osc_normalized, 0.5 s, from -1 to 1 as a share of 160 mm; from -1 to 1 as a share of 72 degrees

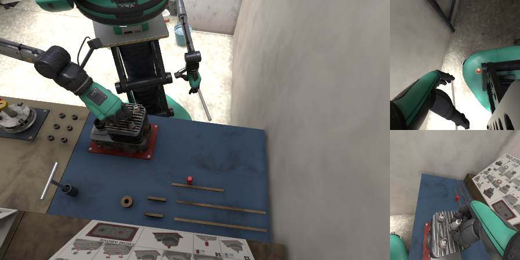R 410 -93 965, -14 22 -97, 84 55 0, 9, tips 5 31 123, 18 64 126, 6 45 63, -10 43 56, -22 42 51. L 73 212 636, -59 -27 -76, -63 -43 65, 96, tips 15 12 123, 21 -106 124, 4 -106 125, -13 -107 122, -28 -104 102. Base. Camera 811 -29 1522, -44 20 -87, 31 95 6

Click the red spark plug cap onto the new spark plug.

[0.002, -0.001, 0.091, 0.000, 0.000, 0.000, 0.73, 0.053, -0.006, 0.009, -0.014, -0.002, -0.005, 0.000, -0.003, 0.045, 0.002, -0.016, 0.041, 0.001, -0.013, 0.043, 0.000, 0.000, 0.000, 0.000, 0.000, 0.000, -1.00, 0.000, 0.000, 0.000, 0.000, 0.000, 0.000, 0.000, 0.000, 0.000, 0.000, 0.000, 0.000, 0.000, 0.000, 0.000, 0.000, 0.000, 0.000]
